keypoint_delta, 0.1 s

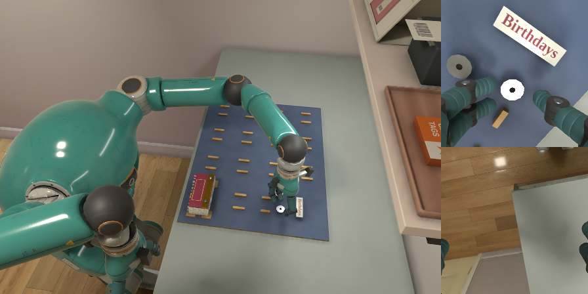R -163 681 322, 0 100 0, 27 0 96, 126, tips 0 -75 146, 12 74 147, -12 74 147. L 178 894 658, 0 100 0, 37 0 -93, 36, tips 0 27 145, 12 -25 146, -12 -26 146. Base. Camera 1754, 0 70 71, 100 0 0

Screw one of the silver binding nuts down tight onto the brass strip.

R500500500 L500502500498501504502501496t500498500i500502500m500502500 B500500500
